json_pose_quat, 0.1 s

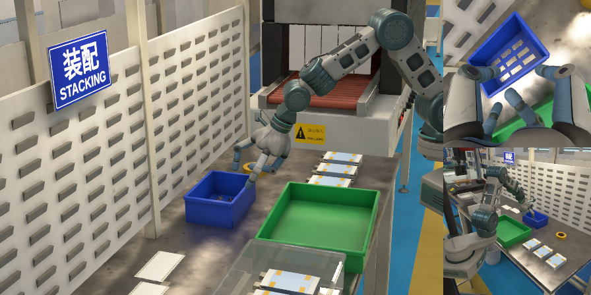R 398 558 122, 27 35 -90, -55 -71 -44, 21, tips 0 -56 157, 60 0 158, 0 -16 129, -60 0 158. Camera -1061 1269 798, 87 -36 -34, -40 -92 -3
{"arm": {"position": [0.398, 0.558, 0.122], "rotation": [0.215, -0.921, 0.315, -0.074], "gripper": 0.021, "thumb": [0.000, -0.056, 0.157], "index": [0.060, 0.000, 0.158], "middle": [0.000, -0.016, 0.129], "ring": [-0.060, 0.000, 0.158]}}

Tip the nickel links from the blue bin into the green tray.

{"arm": {"position": [0.399, 0.558, 0.122], "gripper": 0.020}}
